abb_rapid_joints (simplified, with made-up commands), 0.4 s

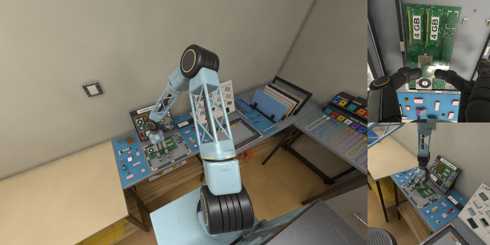R joints 20 53 33 114 -56 31 -128, 638 74 40, -1 1 -100, -100 -4 0, 27, tips 0 -27 158, 30 116 164, 0 23 160, -30 116 164. Torso joints 563. Base. Camera 12 168 935, 62 -30 -72, -44 -90 0
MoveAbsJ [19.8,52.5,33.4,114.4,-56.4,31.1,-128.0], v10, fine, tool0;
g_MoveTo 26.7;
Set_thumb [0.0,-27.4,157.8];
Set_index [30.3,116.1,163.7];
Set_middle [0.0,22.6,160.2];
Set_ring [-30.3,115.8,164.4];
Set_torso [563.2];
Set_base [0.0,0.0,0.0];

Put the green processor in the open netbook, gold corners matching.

MoveAbsJ [19.9,54.0,32.2,113.0,-57.4,30.5,-128.5], v60, fine, tool0;
g_MoveTo 11.8;
Set_thumb [0.0,-25.3,157.0];
Set_index [30.3,115.8,164.0];
Set_middle [0.0,19.6,159.2];
Set_ring [-30.3,115.8,163.8];
